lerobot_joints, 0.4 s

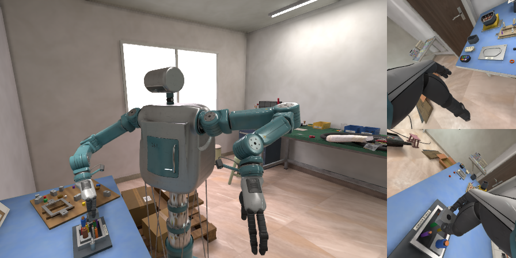R joints 48 49 -63 110 69 -55 -13, 418 -140 117, -1 0 -100, 44 90 -1, 20, tips 15 22 124, 16 69 125, 7 45 63. L joints 50 104 -58 124 57 -57 68, 373 499 248, 0 0 -100, -86 -50 0, 96, tips 15 12 123, 21 -106 124, 4 -106 125. Torso joints 424. Base. Camera 821 598 606, -85 -50 -19, -50 86 -2
{"right_j1.pos": 48.2, "right_j2.pos": 48.7, "right_j3.pos": -62.5, "right_j4.pos": 109.8, "right_j5.pos": 69.0, "right_j6.pos": -55.4, "right_j7.pos": -12.7, "right_grip.pos": 20, "right_thumb_x.pos": 15.0, "right_thumb_y.pos": 22.3, "right_thumb_z.pos": 124.3, "right_index_x.pos": 15.6, "right_index_y.pos": 69.3, "right_index_z.pos": 125.3, "right_middle_x.pos": 6.8, "right_middle_y.pos": 44.7, "right_middle_z.pos": 62.8, "left_j1.pos": 49.6, "left_j2.pos": 103.9, "left_j3.pos": -57.9, "left_j4.pos": 124.2, "left_j5.pos": 57.2, "left_j6.pos": -56.9, "left_j7.pos": 67.7, "left_grip.pos": 100, "left_thumb_x.pos": 15.2, "left_thumb_y.pos": 12.0, "left_thumb_z.pos": 123.1, "left_index_x.pos": 21.2, "left_index_y.pos": -105.7, "left_index_z.pos": 124.2, "left_middle_x.pos": 4.1, "left_middle_y.pos": -106.2, "left_middle_z.pos": 125.3, "t1.pos": 423.9, "forward.pos": 0.0, "left.pos": 0.0, "turn_left.pos": 0.0}

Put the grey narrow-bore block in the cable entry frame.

{"right_j1.pos": 46.7, "right_j2.pos": 47.8, "right_j3.pos": -63.3, "right_j4.pos": 107.5, "right_j5.pos": 68.5, "right_j6.pos": -53.7, "right_j7.pos": -14.6, "right_grip.pos": 5, "right_thumb_x.pos": 16.1, "right_thumb_y.pos": 40.8, "right_thumb_z.pos": 119.5, "right_index_x.pos": 18.1, "right_index_y.pos": 51.0, "right_index_z.pos": 120.3, "right_middle_x.pos": 6.8, "right_middle_y.pos": 44.7, "right_middle_z.pos": 62.7, "left_j1.pos": 49.6, "left_j2.pos": 103.9, "left_j3.pos": -57.9, "left_j4.pos": 124.2, "left_j5.pos": 57.2, "left_j6.pos": -56.9, "left_j7.pos": 67.7, "left_grip.pos": 100, "left_thumb_x.pos": 15.2, "left_thumb_y.pos": 12.0, "left_thumb_z.pos": 123.1, "left_index_x.pos": 21.2, "left_index_y.pos": -105.7, "left_index_z.pos": 124.2, "left_middle_x.pos": 4.1, "left_middle_y.pos": -106.2, "left_middle_z.pos": 125.3, "t1.pos": 423.9, "forward.pos": 0.0, "left.pos": 0.0, "turn_left.pos": 0.0}
